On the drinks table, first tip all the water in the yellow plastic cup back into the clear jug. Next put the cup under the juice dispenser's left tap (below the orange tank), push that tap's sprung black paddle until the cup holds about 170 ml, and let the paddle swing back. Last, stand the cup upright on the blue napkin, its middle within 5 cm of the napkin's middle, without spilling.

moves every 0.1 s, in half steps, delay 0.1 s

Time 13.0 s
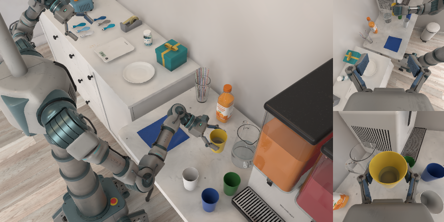C548 R548767451584546471460517410070e465756396 L406690539571563469447520418096e316713572

R542442527524474491500
R549450532524474491500
R560458542525476492500
R569468551526476494500
R576480557524476495500
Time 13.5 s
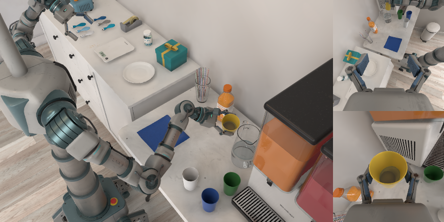C548 R561755460591542499481537409070e470752394 L406690539571563469447520418096e316713572

R578490556522480496500
R569496551521482499500
R557496544519484498500
R539496530513490498500
R523498516506494499500
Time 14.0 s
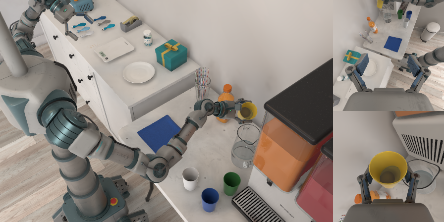C548 R580753474590537521497554416070e478746402 L407690539571563469447520418096e316713572

R510498506504496500500
hold
hold
hold
R499500498504500498500
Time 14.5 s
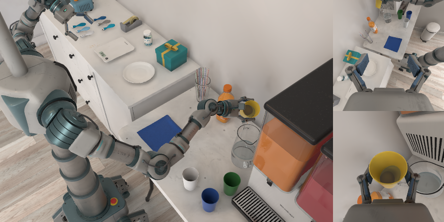C548 R582753476590537525499557418070e479744404 L407690539571563469447520418096e316713572

R500502500508500498500
R499502503515502499500
R499504503522502500500
R499508503530500499500
R499510503535500499500
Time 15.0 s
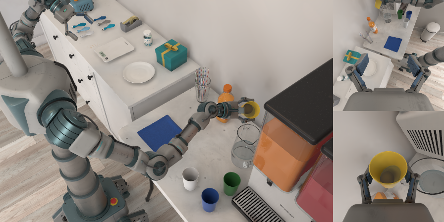C548 R582754477590533529499567426070e477746405 L407690539571563469447520418096e316713572

R499510498535500499500
R497512495536500501500
R497508493538500500500
R498506492535500499500
R498502492535500499500
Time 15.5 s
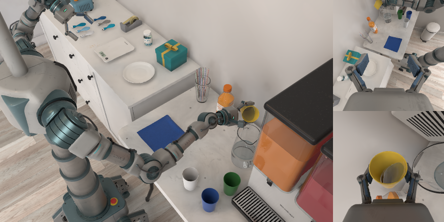C548 R582758477590521538500588453070e471752405 L407690539571563469447520418096e316713572

R497498490535502499500
R497496488536502501500
R498494486536500501500
R498492483537500498500
R498490483537502498500
